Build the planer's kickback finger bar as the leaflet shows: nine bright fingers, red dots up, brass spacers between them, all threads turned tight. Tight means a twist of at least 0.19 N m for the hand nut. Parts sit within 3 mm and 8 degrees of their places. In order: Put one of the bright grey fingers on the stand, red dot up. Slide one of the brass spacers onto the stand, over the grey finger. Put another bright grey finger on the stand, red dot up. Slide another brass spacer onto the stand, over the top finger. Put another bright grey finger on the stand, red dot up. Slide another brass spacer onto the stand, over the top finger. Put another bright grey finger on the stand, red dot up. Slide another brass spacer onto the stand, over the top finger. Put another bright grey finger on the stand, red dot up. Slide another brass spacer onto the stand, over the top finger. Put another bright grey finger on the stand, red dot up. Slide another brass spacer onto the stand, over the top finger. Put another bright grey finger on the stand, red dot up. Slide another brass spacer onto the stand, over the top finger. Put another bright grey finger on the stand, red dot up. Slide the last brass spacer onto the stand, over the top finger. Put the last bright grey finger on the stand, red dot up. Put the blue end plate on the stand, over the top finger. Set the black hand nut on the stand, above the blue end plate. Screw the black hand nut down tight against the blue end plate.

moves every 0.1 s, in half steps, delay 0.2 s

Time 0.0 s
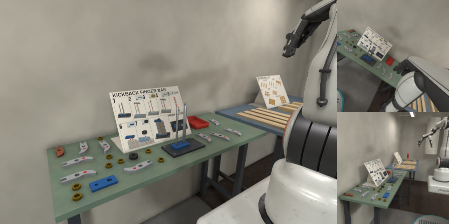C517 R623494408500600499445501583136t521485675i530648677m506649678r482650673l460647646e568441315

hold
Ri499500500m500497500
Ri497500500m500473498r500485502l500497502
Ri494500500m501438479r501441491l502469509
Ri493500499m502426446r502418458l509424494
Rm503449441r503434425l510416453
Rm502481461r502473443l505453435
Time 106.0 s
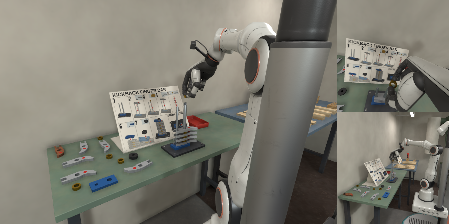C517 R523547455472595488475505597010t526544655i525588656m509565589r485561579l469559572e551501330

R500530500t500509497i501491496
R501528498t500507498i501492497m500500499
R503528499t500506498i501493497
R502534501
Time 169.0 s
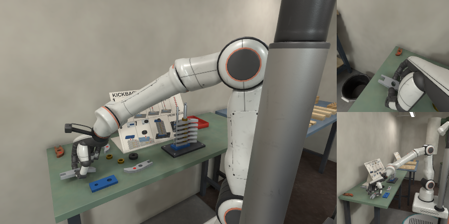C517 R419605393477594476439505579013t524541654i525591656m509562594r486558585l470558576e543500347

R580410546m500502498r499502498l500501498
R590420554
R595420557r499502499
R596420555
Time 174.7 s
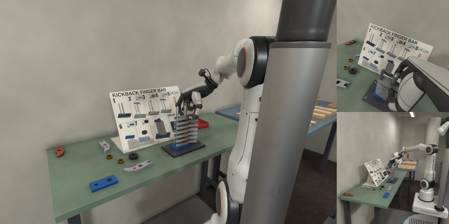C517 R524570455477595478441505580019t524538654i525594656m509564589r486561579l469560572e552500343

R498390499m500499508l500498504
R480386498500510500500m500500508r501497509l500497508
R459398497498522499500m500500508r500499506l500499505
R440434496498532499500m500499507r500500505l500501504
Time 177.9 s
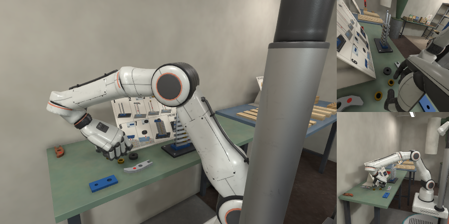C517 R447600420499595532599505490022t524536654i524597656m509562605r486557594l470555585e508514361

R515508500
R532520504
R536534507
R524542503
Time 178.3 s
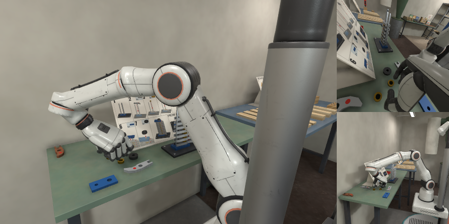C517 R449601420499595531599505490022t524536654i524597656m509562605r486557594l470555585e508513361

R513542500
R506532500
R504518499
hold
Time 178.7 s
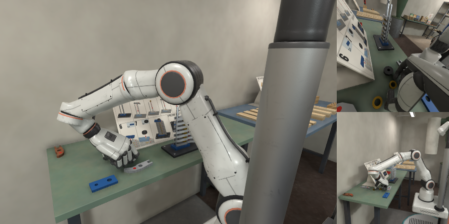C517 R453610421499595531599505490022t524536654i524597655m509562605r486557594l470555585e510512361

R500508500i499502503
hold
Rt499500501i499503504
Rt500505501i500498503
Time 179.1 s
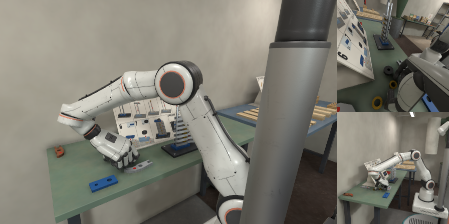C517 R454611421499595531599504490021t524536654i524596654m509562605r486557594l470555585e509513362

hold
Rt500505500i500497502
Ri500497502
Ri500497502
Rt500502500i500497502
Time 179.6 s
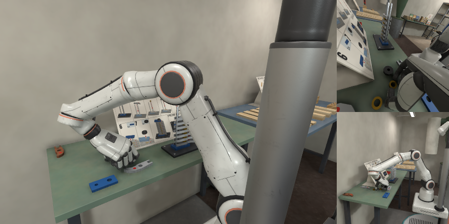C517 R454610420499595531599504490016t524540655i525593655m509562605r486557594l470555585e509513362

Rt500503500i500497502
Rt500503500
Rt500499500i499501501
Rt500504498i500496499m500500498r500500498l500501498
Rt501510496i501491497m500499495r500500496l501501496
Rt501514494i502487495r500500496
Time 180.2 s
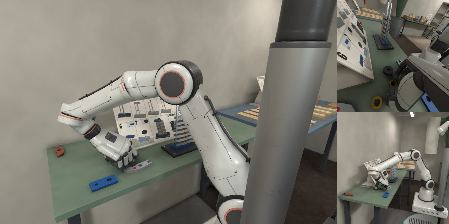C517 R454610420499595531599504490011t525543654i525590655m509562605r486557594l470555585e509513362

R500500500t501513495i502488496m500500495r500500496l501501496
R500488500i502487496m500500495r500500496l501501497
R499468502m500500496r500501496l501501497
R502446501501498503500t502512496m500500496r500501496l500501497
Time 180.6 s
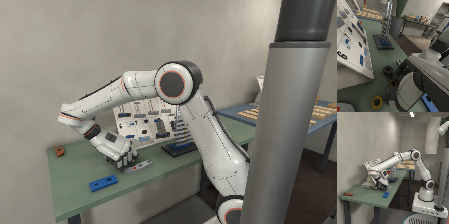C517 R454610420499595531599504490008t524545653i525589655m509561599r486557588l470557579e509513362

R511424504499488502500t501508497i501492497m500500496r500501496l500501497
R524400510500472500500m500500496r500501496l500501497
R537388516502456501500t501510496i502490496m500501496r500501496l500501497
R548388519502442501500t501512495i502489495r499501497
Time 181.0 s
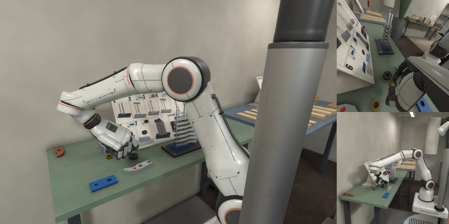C517 R454598421496595530600505497008t524545654i525588655m509561593r486558583l470558575e514510360

R553392523503432499500t502514494i503487494m500502498r499502498
R557392526503428499500m500502499
R557392526503428499500t502515495i502485494r500502499
R558386529503426499500
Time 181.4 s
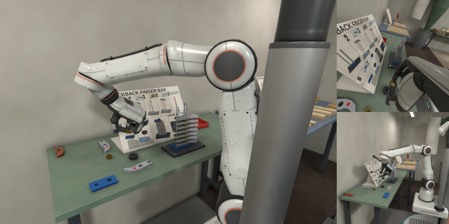C517 R463574426482595525591506541009t524545654i526588656m509563589r486560580l469559573e537501350

R558388529503428499500
R558398529503432499500
R555410526504438501500
R554426528504444501500
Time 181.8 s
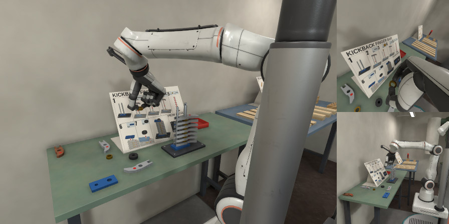C517 R473553430473595513560506579009t524545655i525588656m509564589r486561579l469559573e562501337

R558442529504452501500
R559458531502460501500
R563466533502462501500
R568478536504466501500
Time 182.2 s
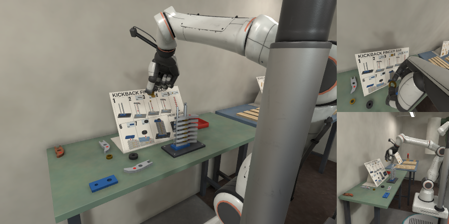C517 R486536436469595499518506598009t524545656i525587656m509564589r486561579l469559573e567503326

R574490538504470501500
R585504544502470501500
R592516546502474501500
R599532550503480499500
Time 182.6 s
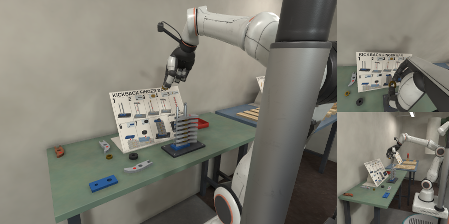C517 R502533444470595492491506599009t524545656i525587656m509564589r486561579l469559573e560503322

R598542548501484498500
R573538536500490500500
R547526523501496498500
R524514510501498498500
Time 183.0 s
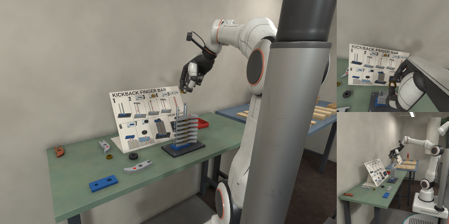C517 R522540454471595487476506597009t524545656i525587656m509564589r486561579l469559573e552501329

hold
hold
Rt502512494i502490495m500500499l500501499
R498502499499502497500t501507496i501495497r499501499
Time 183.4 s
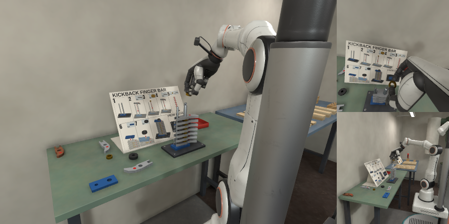C517 R526542456471595487475505597009t524545656i525587656m509564589r486561579l469559573e551501332

R490512499489502494500
R482522496482502492500
R485532500483500495500t501508497i501493497
R492532499490500497500t502510496i502491496m500500501
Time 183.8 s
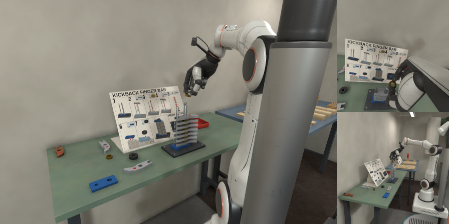C517 R525544455473595483476511596009t524545655i525587656m509564588r485561579l468560572e551501333

R496532499t502511495i502490495
R499528497t501510496i501491496
R503528499t501507497i501494498
R502526501
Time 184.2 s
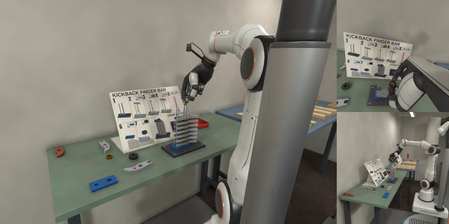C517 R523551455475594476477518596009t524545655i525587656m509564589r485561579l468560572e552500337

R500526500
R500528500
R501540498
R502548501
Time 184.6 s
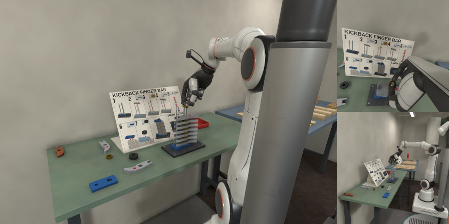C517 R523557455475594476476518596009t525545655i526587656m509564589r485561579l468560572e552500336

R502544501
R502528501t501508497i501493497
R502512501t501510496i501492496l501499501
Rt501507497i501495497l501499500
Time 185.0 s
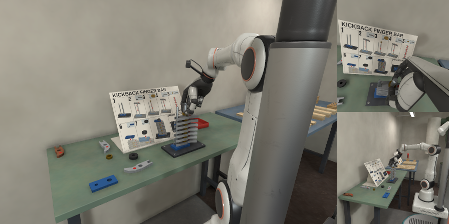C517 R523567455475594476476518595009t525545655i526587656m509564589r485561579l468560572e552500336

Ri501494497
Rt500509496i501493497
Rt500508497i501494497
Rt500503499i500498499
R502500501t500499500i500501500l500500501
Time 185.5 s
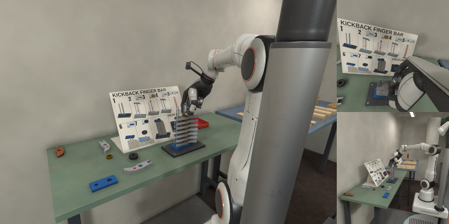C517 R523568455475594477477518596009t525545655i525587656m509564589r485561579l469559572e552500336

Rt500498500l500500501
R502498501t500497500i500503500l501500500
R503496499t500497500i500503500l501500500
R504492499t499495500i499506500m500499502r500499502l501499502
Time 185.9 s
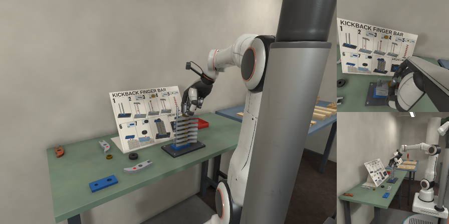C517 R524568455475594477477518596011t525543655i525588656m509564589r485561579l468559572e552500336

R504474499t498489502i498511501m500499508l500500504
R506450502t496487508i497514510m500497510r500497508l501499505
R504418501t495487515i497516520m500499510r500498505l502496506
R495398496t498487517i498515518m500500507r500498509l502497507
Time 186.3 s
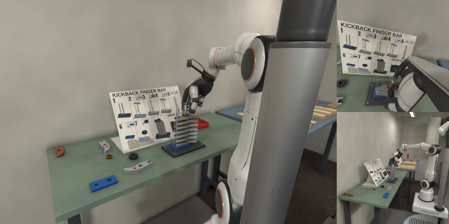C517 R524564455475594477477517596025t524534657i524598657m509563595r485560581l468559575e552500336

R461408484499508497500t503490511m500501505r500499507l501499505
R427434473499516496500t502495505i500504503r500499506l500500503
R401472462500520494500t502499501l500500502
R391506459500522494500t500499501r500500501
